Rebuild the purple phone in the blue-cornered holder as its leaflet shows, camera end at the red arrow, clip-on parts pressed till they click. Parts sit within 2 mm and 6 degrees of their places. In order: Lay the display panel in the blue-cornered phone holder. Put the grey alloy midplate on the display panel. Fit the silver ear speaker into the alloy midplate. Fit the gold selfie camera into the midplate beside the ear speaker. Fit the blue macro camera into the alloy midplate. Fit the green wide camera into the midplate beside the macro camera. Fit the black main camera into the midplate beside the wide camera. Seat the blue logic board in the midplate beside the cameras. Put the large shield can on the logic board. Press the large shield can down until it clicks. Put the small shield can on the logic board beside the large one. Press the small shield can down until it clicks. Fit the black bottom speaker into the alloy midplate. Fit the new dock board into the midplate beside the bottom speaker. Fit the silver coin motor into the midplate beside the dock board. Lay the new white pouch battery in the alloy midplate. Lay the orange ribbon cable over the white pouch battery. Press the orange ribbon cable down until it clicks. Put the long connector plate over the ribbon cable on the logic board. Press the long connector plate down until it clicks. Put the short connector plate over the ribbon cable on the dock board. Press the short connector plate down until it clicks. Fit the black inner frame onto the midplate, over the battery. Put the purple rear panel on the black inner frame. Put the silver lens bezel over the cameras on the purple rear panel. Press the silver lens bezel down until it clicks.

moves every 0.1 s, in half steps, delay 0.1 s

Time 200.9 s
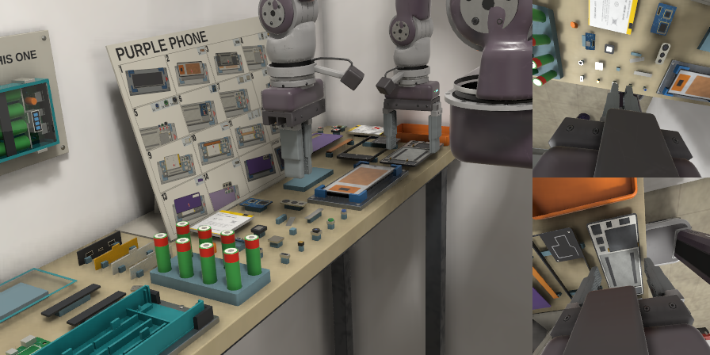C519 R565598566500600500583500444079e575472555 L505580480500600500555500584012e526457464

R502504499
hold
hold
R500500500500500500484
hold
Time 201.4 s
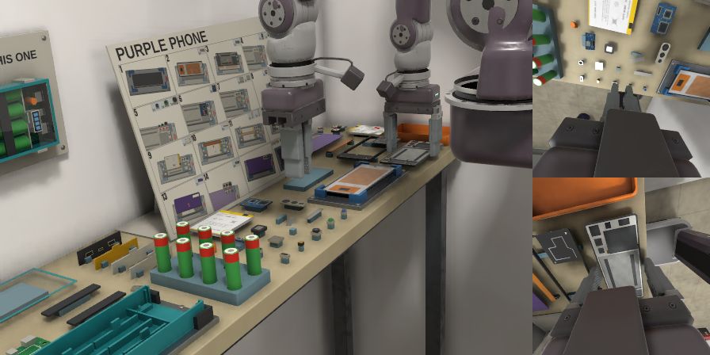C519 R565599566500600500583500444079e575474556 L505580480500600500555500584012e526457464

hold
hold
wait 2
R500490498
R500482498
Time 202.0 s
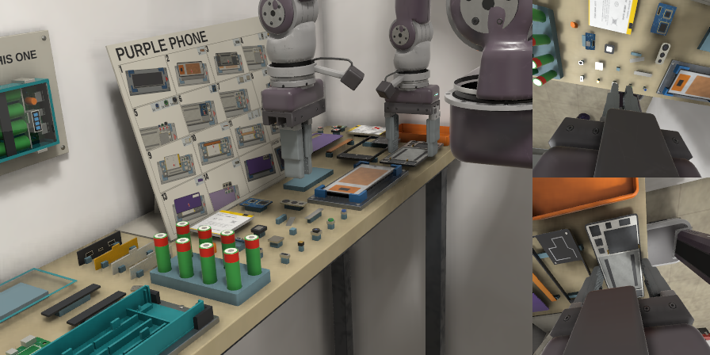C519 R565599566500600500583500444071e575474556 L505580480500600500555500584012e526457464

R501474496
R500470494 L500498498501500502500
R488478481
R476488465 L502498499500500500500
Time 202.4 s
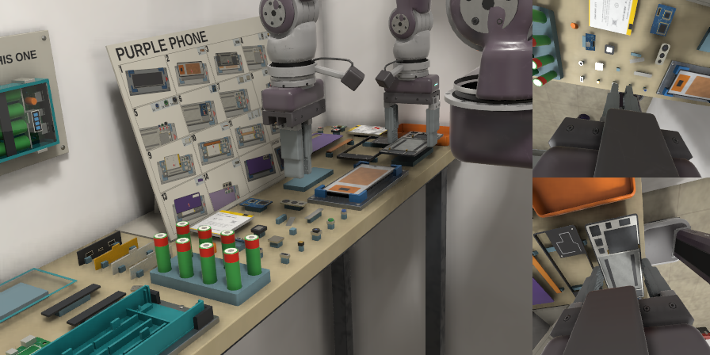C519 R564594565500600500583500444071e577469553 L505580480499600500555500583012e527457464

R459494449
R449498434 L500500498
R444500426
R443498424
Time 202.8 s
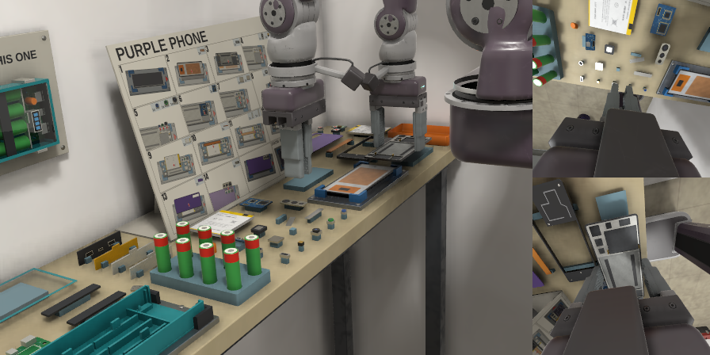C519 R554593553501600500583500444071e571468545 L505580480500600500555500583012e527457464

R443498424
R443500424500500502500
R448502429
R452506436
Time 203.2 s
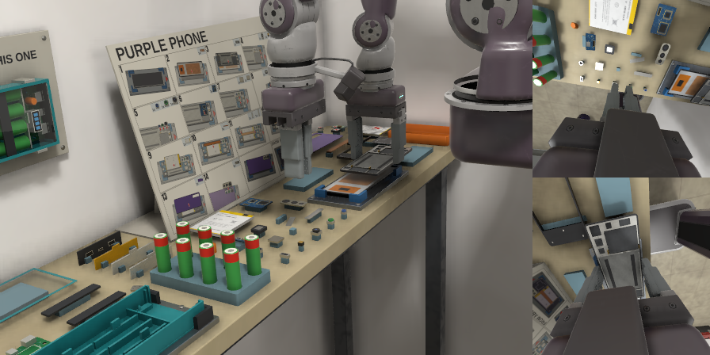C519 R541593537500600501583500444071e562469531 L505580480500600500555500583012e527457464

R463508450
R474506465
R484504480
R494502490
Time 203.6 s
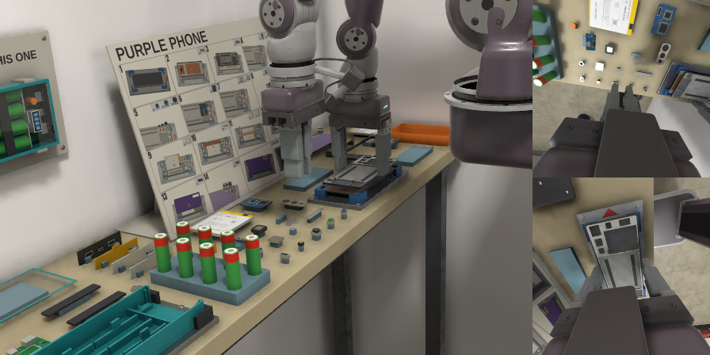C519 R534595527500600500583500444071e558472523 L505580480500600500555500583012e527457464

hold
hold
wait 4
R502500500
R500504500
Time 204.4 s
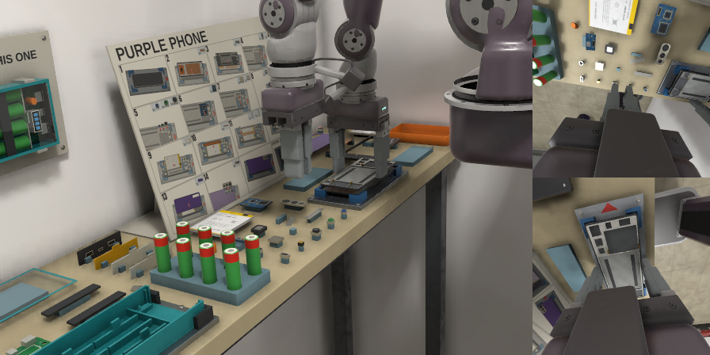C519 R533595527500600500583500444071e557472523 L505580480500600500555500584012e527457464

R500504498
R502504499
R502504500
R502504500
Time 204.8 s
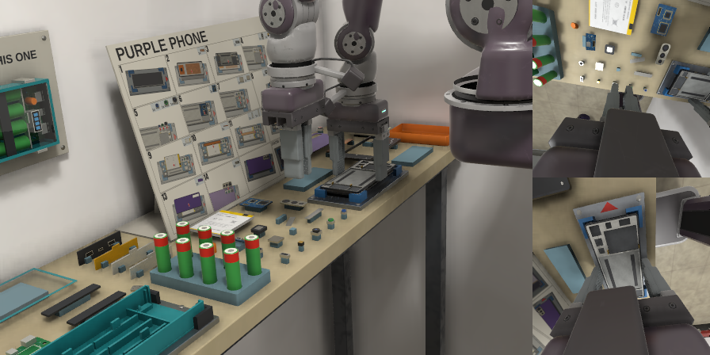C519 R533596526500600500583500444071e557473523 L505580480500600500555500583012e527457464

R502506499
R502508499
R502512499
R502514499
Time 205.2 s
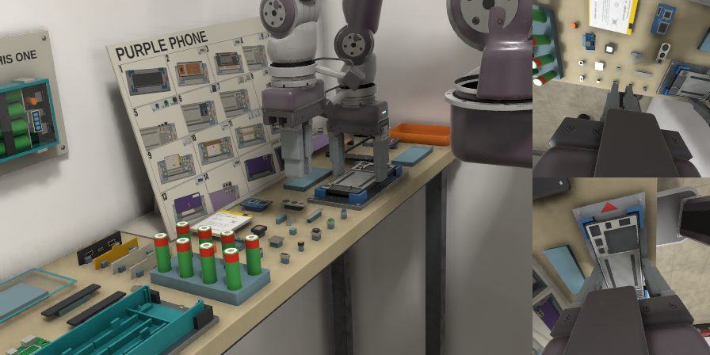C519 R533597527500600500583500444071e556474523 L505580480500600500555500583012e526457464

R502516499
R502518499
hold
hold
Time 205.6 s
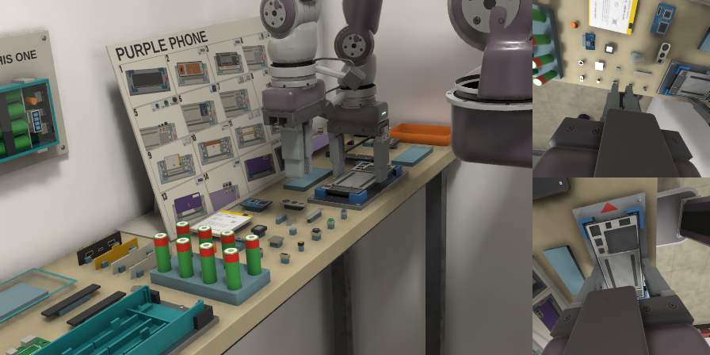C519 R533597527500600500583500444071e556474523 L505580480500600500555500583012e526457464

hold
R502508499
R502502499 L500498498500500500509
R502500499 L499498489
R502500499500500500510 L494498476
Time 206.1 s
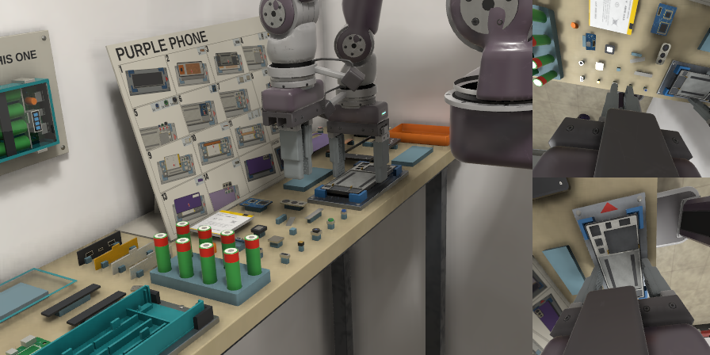C519 R533597527500600500583500444071e556474523 L505580480500600500555500583021e526457464

R502500499500500500509 L484498447
R500498498 L477500420
R500490498 L474508413
R502478500 L475524419
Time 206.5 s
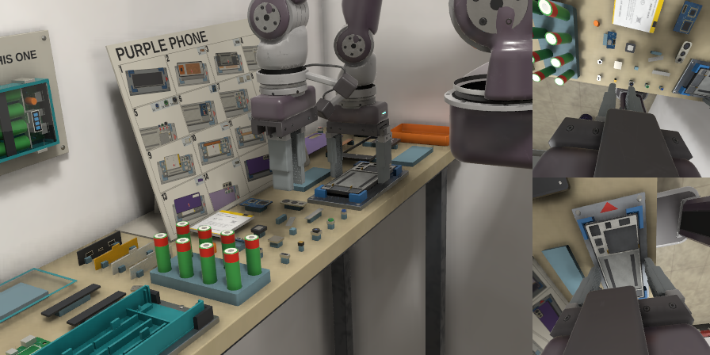C519 R533597526500600500583500444080e556474523 L500580467500600501555499583021e523456457

R502452500500498500500 L483554442
R503428503500492500460 L492576467
R509420513500480500460 L498562485
R515422522500470500462 L501536496
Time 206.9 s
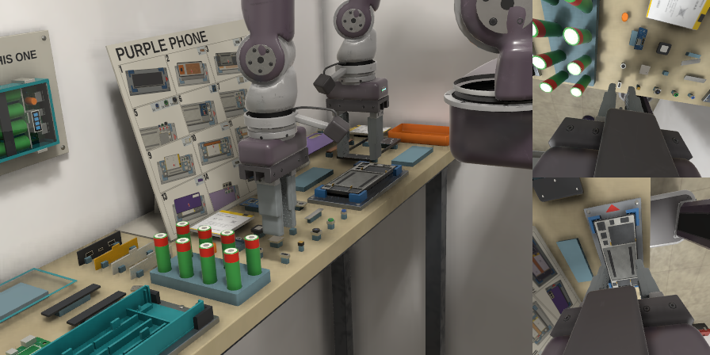C519 R533585527500600500586500448040e562466522 L497593456501600501555499584021e512465451

R521440530500464498500 L502516499
R526460535500462498500
R528478538500464498500 L502500500500500502500
R527492540500464498500
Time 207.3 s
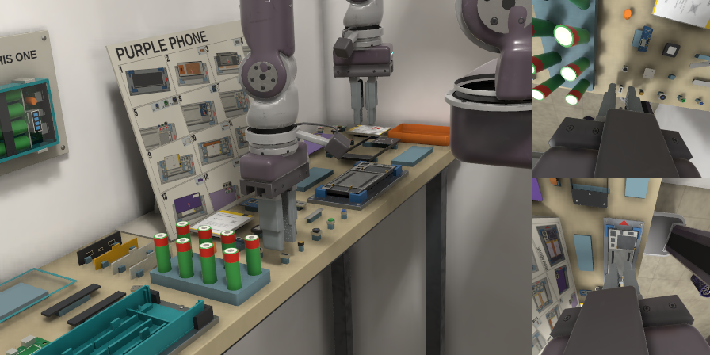C519 R538573534500600500596500473012e572457524 L497596456500600500555500583021e509469452

R527498542500464500500
R527498540500464500500
R529498540500462500500
R527498540500462498500
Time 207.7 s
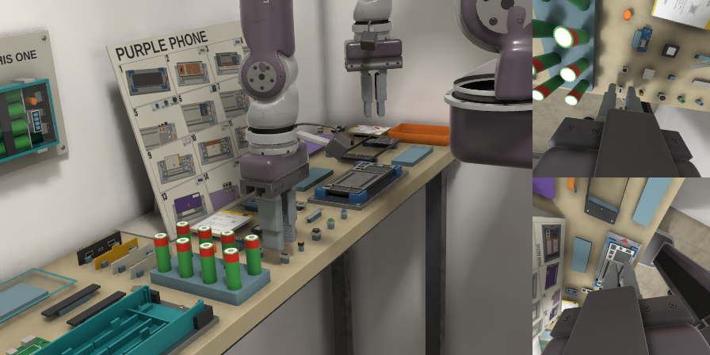C519 R543573543499600500600501501012e576456529 L497596456500600500555500583021e509469452

R527500540500464498500
R528500538500464500500
R528498538500464500500
R527498540502464500500
